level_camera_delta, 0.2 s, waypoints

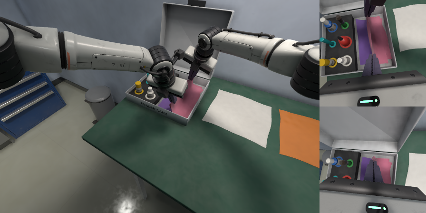R 159 410 604, -3 89 45, 83 27 -49, 2. L 57 409 436, 23 89 40, 86 0 -51, 2. Base. Head -5 46. Camera 483, 0 72 70, 100 0 0

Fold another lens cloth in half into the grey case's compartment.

R489512506503500502501 L488513507500500500501 B500500500 E501500
